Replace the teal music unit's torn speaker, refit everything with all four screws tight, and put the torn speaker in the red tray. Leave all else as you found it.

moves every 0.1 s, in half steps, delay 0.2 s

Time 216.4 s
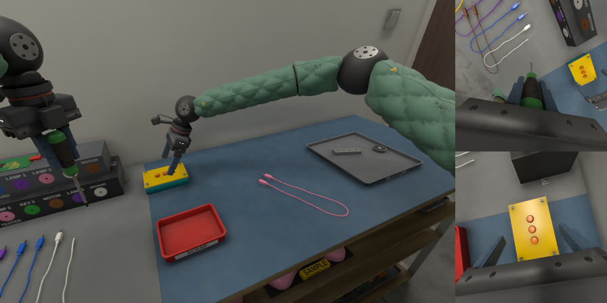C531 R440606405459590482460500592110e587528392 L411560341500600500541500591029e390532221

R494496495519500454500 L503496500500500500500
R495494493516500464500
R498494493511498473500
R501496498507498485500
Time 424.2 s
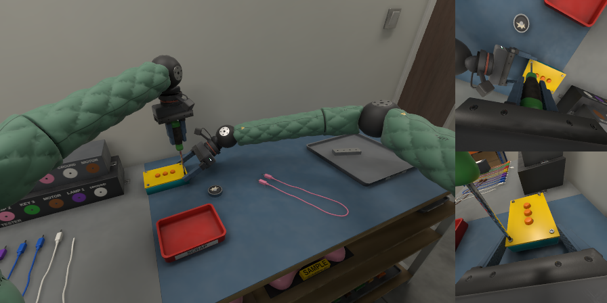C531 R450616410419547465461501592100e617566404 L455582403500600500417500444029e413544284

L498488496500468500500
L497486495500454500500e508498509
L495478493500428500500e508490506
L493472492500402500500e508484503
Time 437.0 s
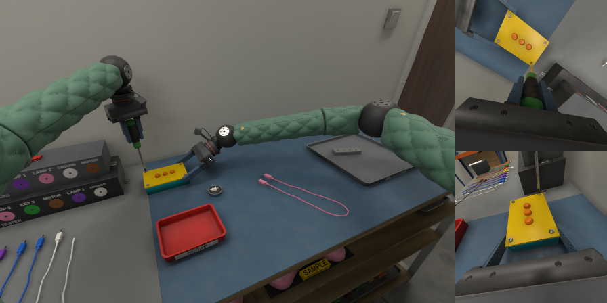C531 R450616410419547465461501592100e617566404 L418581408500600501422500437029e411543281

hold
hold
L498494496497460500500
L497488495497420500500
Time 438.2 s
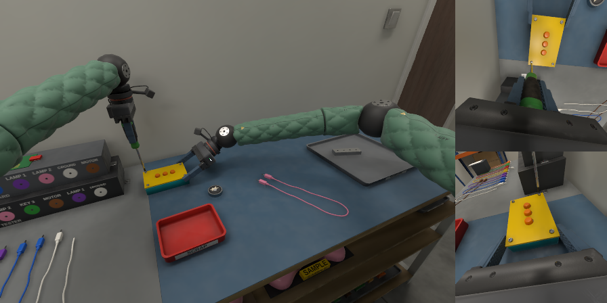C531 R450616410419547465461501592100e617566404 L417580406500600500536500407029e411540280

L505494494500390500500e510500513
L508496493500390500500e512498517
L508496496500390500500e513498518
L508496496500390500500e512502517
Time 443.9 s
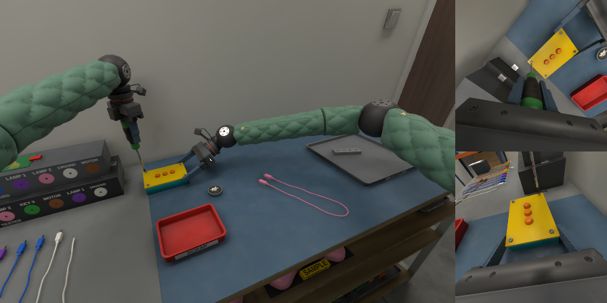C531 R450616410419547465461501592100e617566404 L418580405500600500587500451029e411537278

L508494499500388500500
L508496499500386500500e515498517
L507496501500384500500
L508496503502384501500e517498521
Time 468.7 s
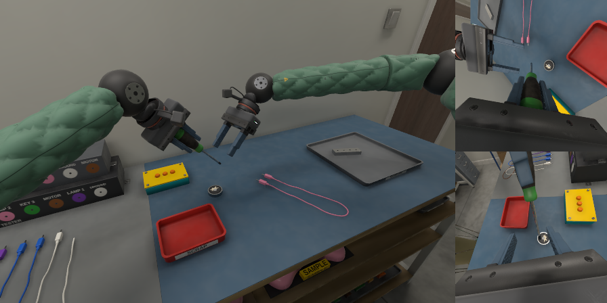C531 R491581385445571456438501579062e647532395 L475570376547576544442565450029e390560245

L553522537e522512559
L542516531e520508549
L525506517
hold
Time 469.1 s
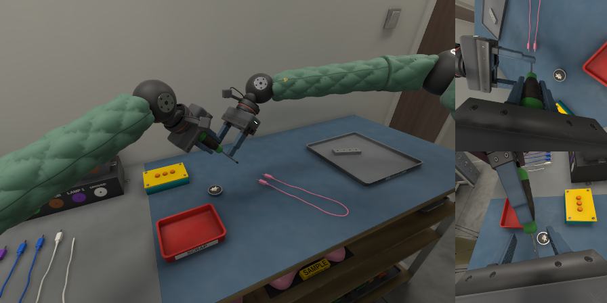C531 R491581386445571455438501578062e647532396 L488575383549575545442566452029e393562254

hold
hold
hold
hold
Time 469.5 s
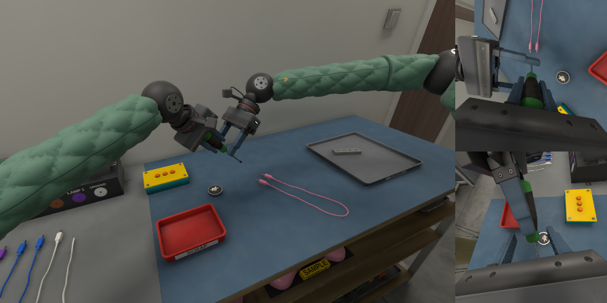C531 R491581385445571455438501578062e647532395 L490576385549575545442566452029e395562258

R498498496 L501498498
hold
hold
hold
hold
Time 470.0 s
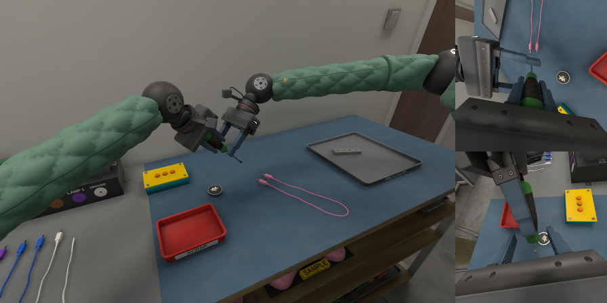C531 R491581385445571455438501578062e647532396 L490576385549575545442566452029e395562258

hold
hold
R500496497502498501460
R500498497502498501460
R500498497500500500460
R500498497500500500463
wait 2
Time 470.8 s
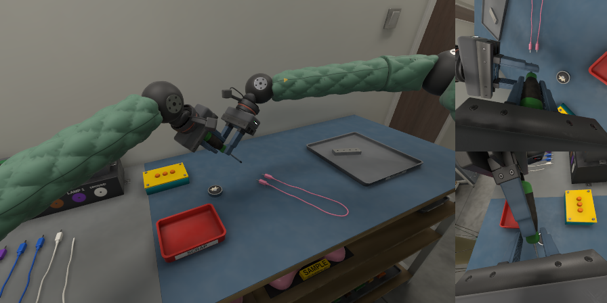C531 R491581385445571455438501578027e647532396 L490576385549575545442566452030e395562258

hold
hold
hold
hold
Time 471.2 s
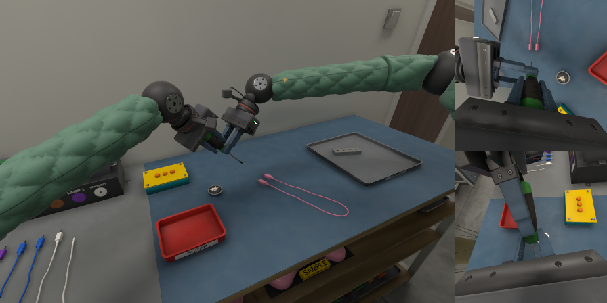C531 R491581385445571455438501578026e647532396 L490576385549575545442566452029e395562258

hold
L500496500503500500506
hold
R501496496 L501498498500500500510
hold
L501498498500500500523
hold
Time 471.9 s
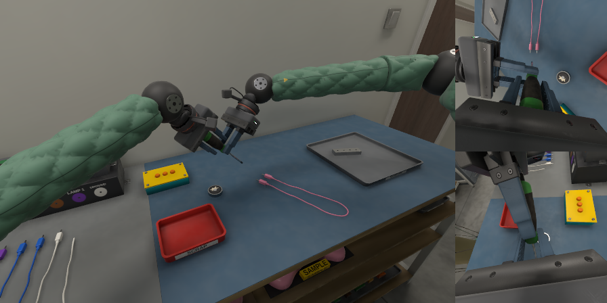C531 R491581385445571455437501578026e647532396 L490576385549575545442566452039e395562258

L500496497
hold
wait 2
L486476486
L470454473
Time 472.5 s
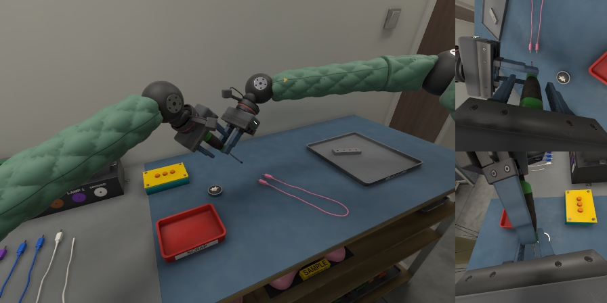C531 R491581385445571455437501578026e647532396 L490576385549575545442566452062e395562258

L459436462498502499500
R503496500 L456434459496504499504
R523502516 L462454467495506503500e495484483
R549508534501500498500 L474484482493506509500
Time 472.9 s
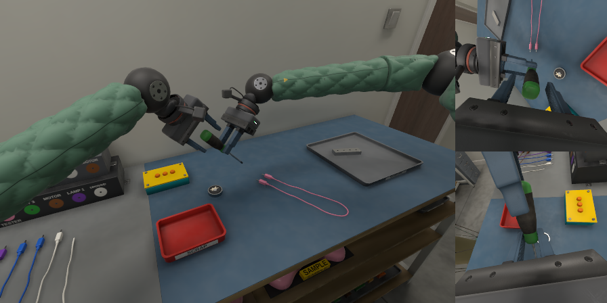C531 R491581385445571455437501578026e647532396 L483567379550575544442566452062e393560253

R585512547501502496500e557522492 L490526500489508520500
R611516550505504491500e575516483 L504556511486510527500
R627516543507504485500e586512476 L512578520482512532500
R634516530508504481500e582504471 L513588523480514535500
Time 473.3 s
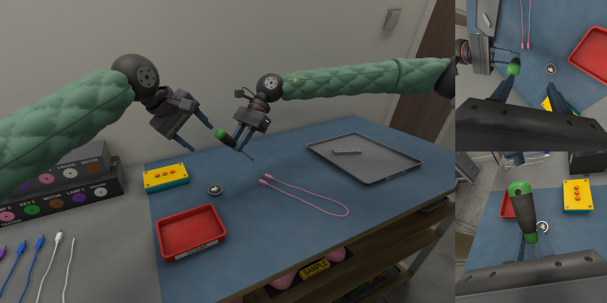C531 R503583393446572456438501579026e655535394 L479567377544582536434557452066e393556252

R635514523510506477500e583502466 L513594523479514537500
R638514523512508476500e583508464 L511596522479514537500
R635514520510506477500e578512463 L509590520480514535500
R635514520510506477500e577518461 L509586520478514534500
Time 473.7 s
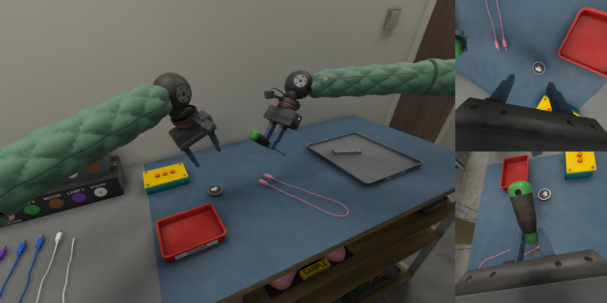C531 R531587400454581464442504581026e676536387 L481586382525595520418532452066e399553265

R635514520513508477500e574520459 L509574517482512529500
R636514522513508477500e572526458 L507562513485510522500
R635512520512508479500e571532456 L503552505490506513500
R635512520512508479500e565538457 L499546502495502506500
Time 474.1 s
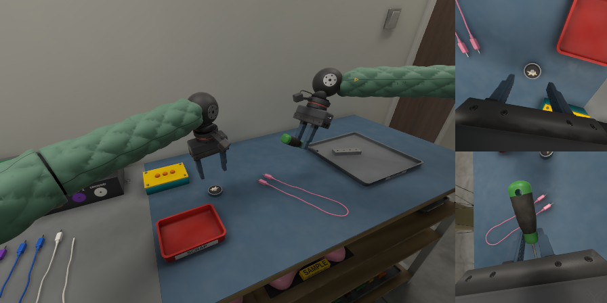C531 R559591405465590473447505585026e695539378 L483604387505600504409506458066e408552279

R633512522513508477500e563544456 L498528499
R638512523513508477500e563550453 L500510497
R636512522512508479500e559550452
R638512523515508478500
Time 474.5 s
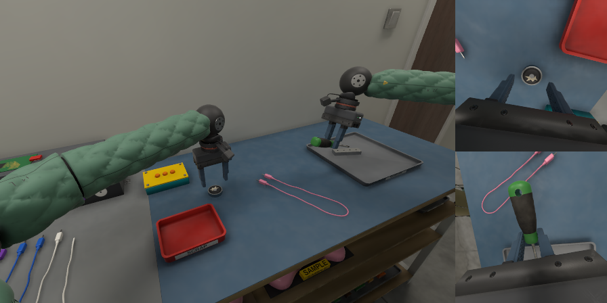C531 R587595411478596483453505588026e712548367 L484612388500600500409500460066e410554284

R639512524515508478500
R635512523513508480500
R617518520512508482500
R597528516511506483500
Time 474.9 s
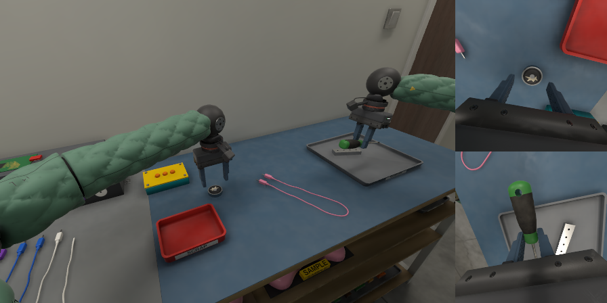C531 R616598416490599493459503591026e725562355 L484612387500600500409500460066e410555284

R564552510509504489500
R535574505505502494500
R514578501
R504568498
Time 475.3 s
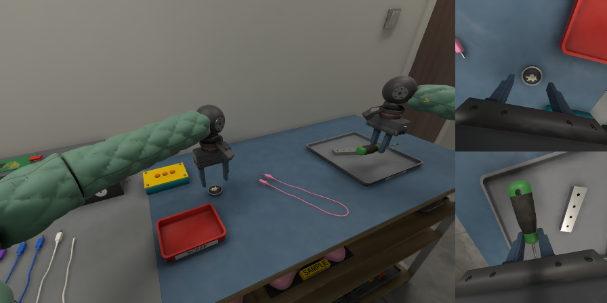C531 R633607419499600499463500593026e733573345 L484612387501600500409501459066e410555284

R500546497
R500524497 L500496497
R500508497
hold
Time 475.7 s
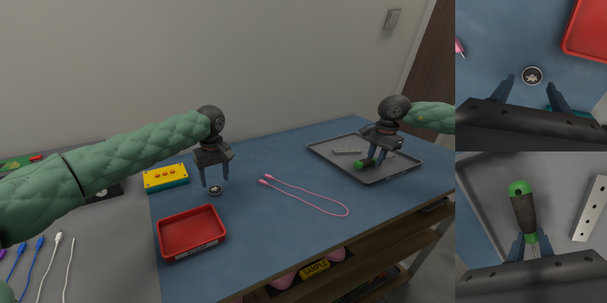C531 R635620419500600500463500593026e735576343 L484612388501600500409501459066e410555284

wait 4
R498494499
hold
hold
R500494497
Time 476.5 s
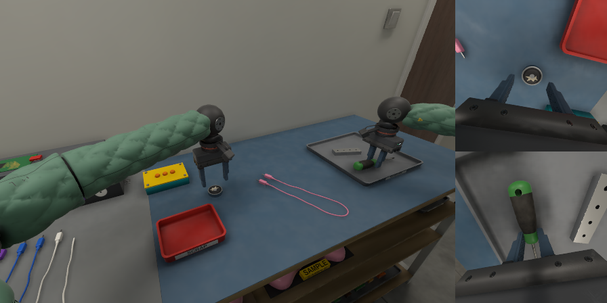C531 R635621419500600500463500593026e735576343 L484612388501600500409501459066e410555284

hold
R500496497500500500508
hold
R500496497500500500510
R500494497500500500503
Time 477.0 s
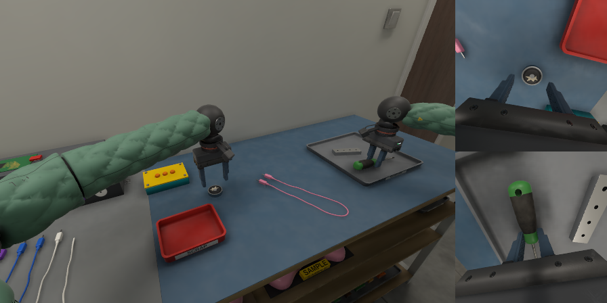C531 R634621419500600500463500593026e735576343 L484612388501600500409501459066e410555284

hold
hold
R500498497500500500527
hold
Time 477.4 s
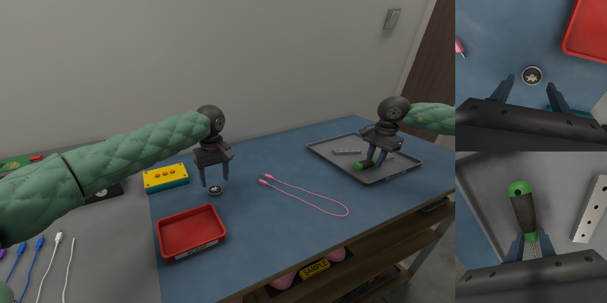C531 R634621419500600500463500593029e735576343 L484612388501600500409501459066e410555284

hold
hold
hold
hold
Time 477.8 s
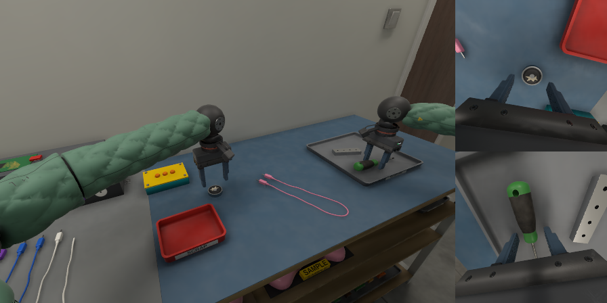C531 R635621419500600499463500593056e735576343 L484612388501600500409501459066e410555284

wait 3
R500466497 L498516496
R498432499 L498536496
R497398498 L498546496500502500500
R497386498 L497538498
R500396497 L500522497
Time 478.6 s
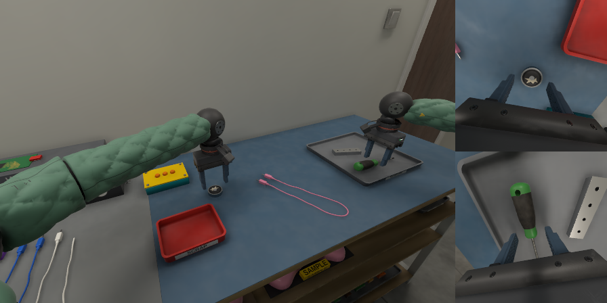C531 R635615419500600500463500593056e734575343 L484616387500600500409501459066e410557284

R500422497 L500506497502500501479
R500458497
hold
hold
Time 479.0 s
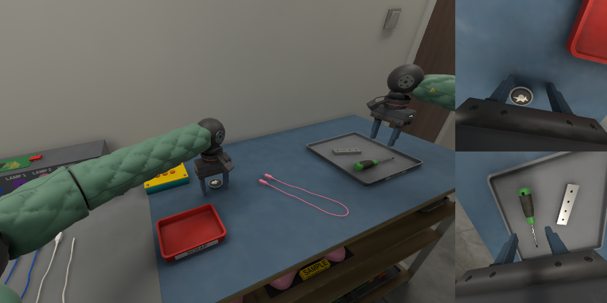C531 R634595419500600500463500593056e732571346 L484622387500600500408500460066e410560284

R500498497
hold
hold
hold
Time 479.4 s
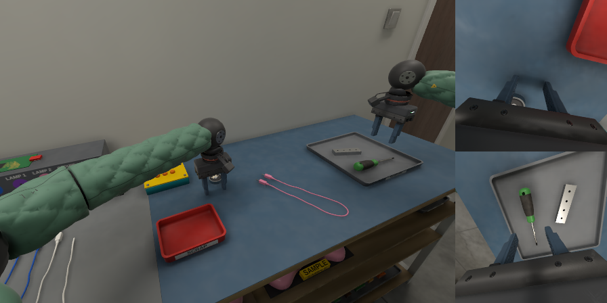C531 R634593420500600499463500593056e732571346 L484621387500600501408500460045e410560284

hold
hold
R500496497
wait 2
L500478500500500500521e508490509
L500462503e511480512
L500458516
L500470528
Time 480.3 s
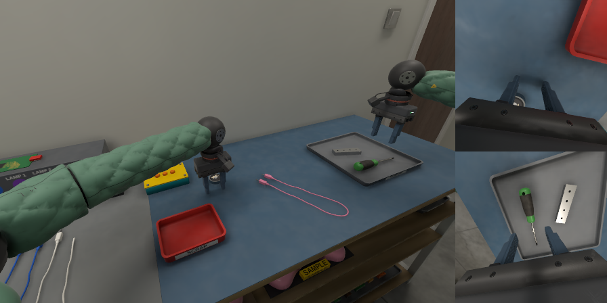C531 R634593419500600499463500593056e732571346 L483619388500600500408500460045e410559284

L499476550
L497482564
L499486563
L498490547
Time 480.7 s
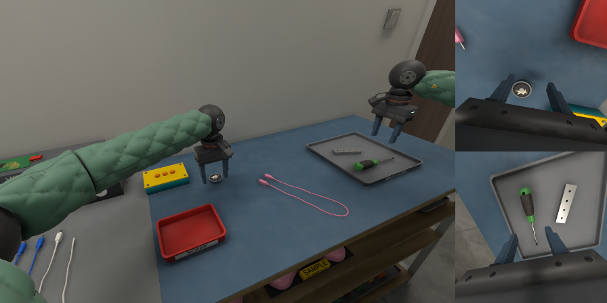C531 R634593419500600499463500593056e732571346 L483613396500600500408500460066e413556288

L498492524
L501494506
Le510498510
hold
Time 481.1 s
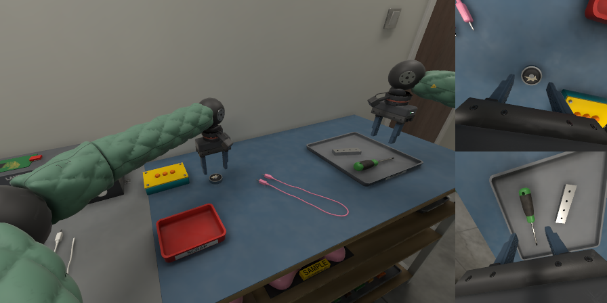C531 R634593420500600499463500593056e732571347 L483612405500600500408500460066e419556295

hold
hold
hold
hold
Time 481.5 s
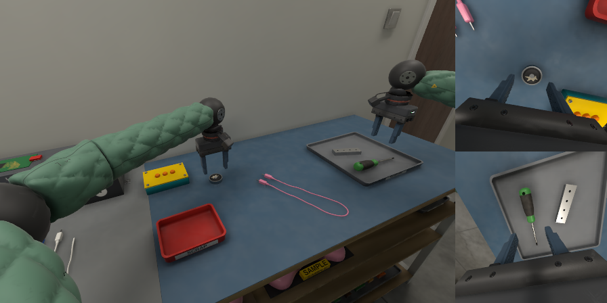C531 R634593419500600499463500593056e732571346 L483612404500600500408500460066e419555295

hold
hold
L498496496
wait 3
L500516497
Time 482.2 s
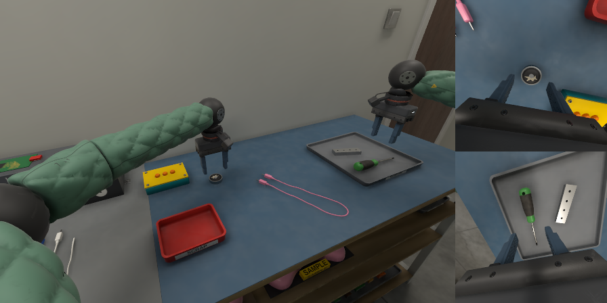C531 R634593419500600499463500593056e732571346 L483612404500600500408500460066e419555294

L498536496
L498546496
L497538498
L500522497
hold
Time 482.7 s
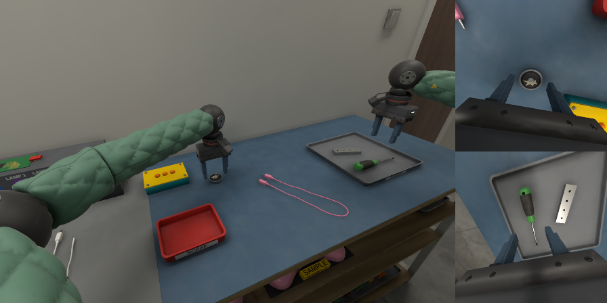C531 R634593419500600499463500593056e732571346 L483618404500600500408500460066e419559294

hold
L500496497500500500479
L498496499
hold
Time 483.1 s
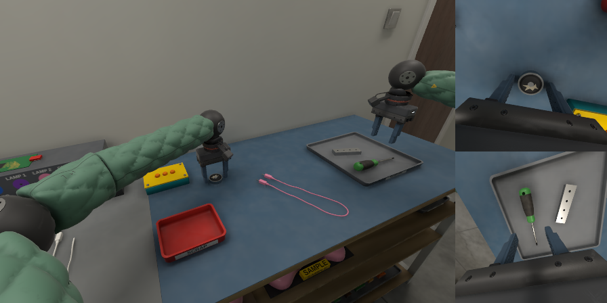C531 R634593419500600499463500593056e732571346 L483621404500600500408500460066e418560295

L500496497500500500494
hold
L500496497
hold
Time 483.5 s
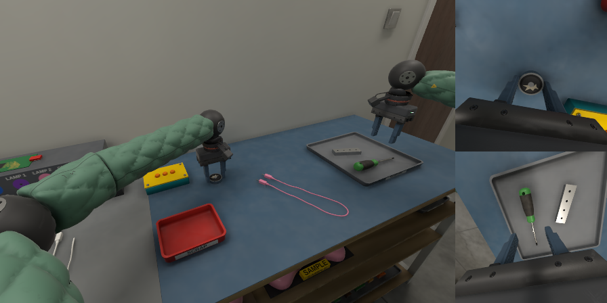C531 R634593419500600499463500593056e732571346 L483621404500600500408500460049e419560295

hold
L500470497e508488506
L499442492e506474502
L496422476e496466489
L489422456e486468479
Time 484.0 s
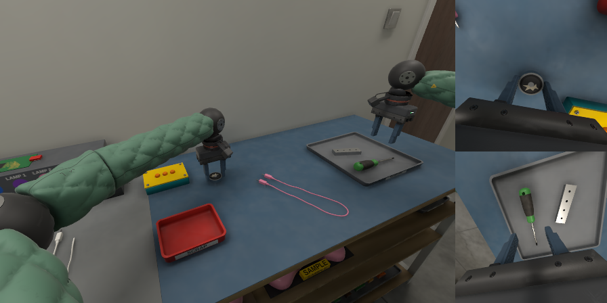C531 R634593420500600499463501593056e732571346 L483618404500600500408500460049e419559295

L481438431e470478461
L476460409e455488441
L470480389e446494426
L469492378
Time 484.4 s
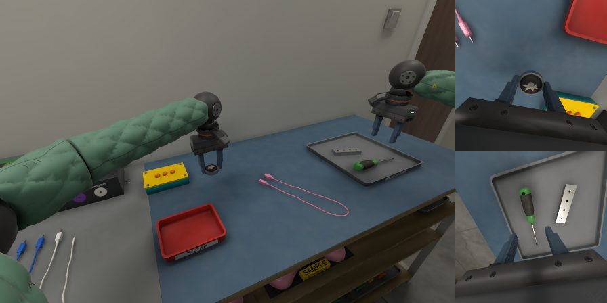C531 R634593419500600499463500593056e732571346 L480604394500600501408500460049e414551288

L470498374
L472498375
L471498379e453504409
L471500385
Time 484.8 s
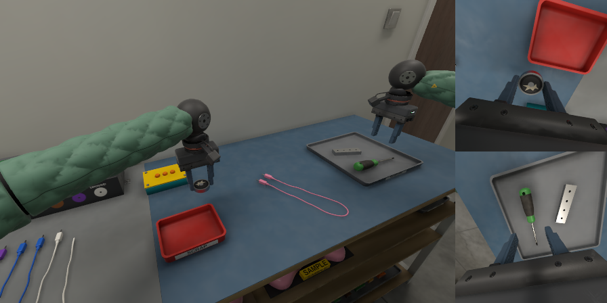C531 R634593419500600499463500593056e732571346 L475603369500600501408500460049e402551269

L478510409
L484524433
L490538464
L495542483
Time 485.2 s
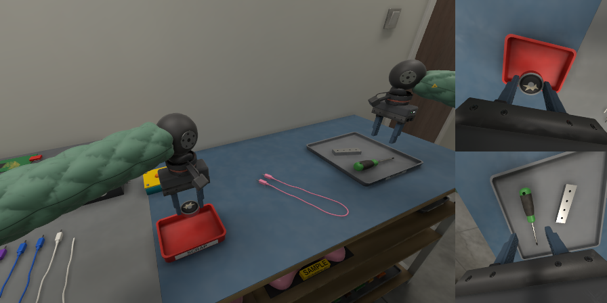C531 R634593419500600500463500593056e732571346 L470604350500600501408500460049e393552250

L498528493
hold
L500498497
hold
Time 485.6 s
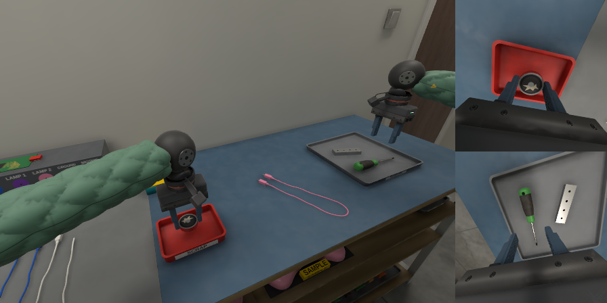C531 R634593420500600499463501593056e732571346 L469612345500600500408500460049e391556246

hold
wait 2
L500498500
hold
hold
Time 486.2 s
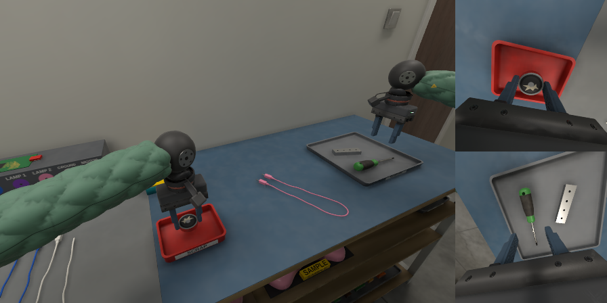C531 R634593419500600499463500593056e732571346 L469612345500600500408500460049e391556246

L500496497
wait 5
L501522498e501510508
L500544500e501520511
L500546500e501522511
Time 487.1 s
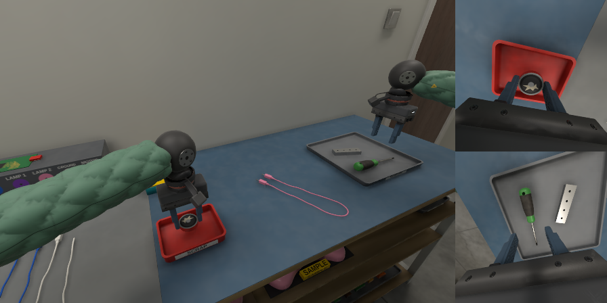C531 R634593419500600499463500593056e732571346 L469612345500600500408500460049e391556246

L500528497
L500514497
L500502497
hold
